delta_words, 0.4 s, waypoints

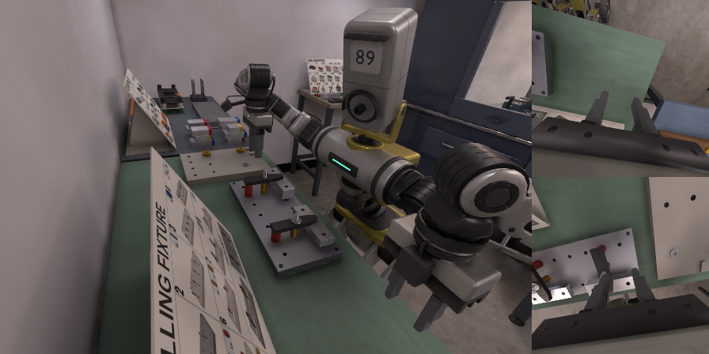R -12 320 711, 0 100 -1, -38 1 92, 39. L 222 330 228, 0 100 0, 39 0 -92, 42. Base. Camera 449, 3 50 87, 100 -6 0

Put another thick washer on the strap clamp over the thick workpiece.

R left 36 down 8 away 117 tipaway 1 L right 0 tipaway 0
